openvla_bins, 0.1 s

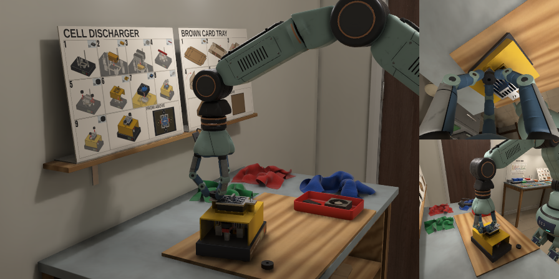R 12 122 1207, 2 98 19, 100 -1 -4, 22, tips 0 -19 146, 17 10 146, -16 9 146. Base. Camera 495, -1 -98 -20

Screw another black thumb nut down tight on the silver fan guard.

128 128 128 129 129 128 49 128 126 128 129 129 128 127 129 128 128 128 128
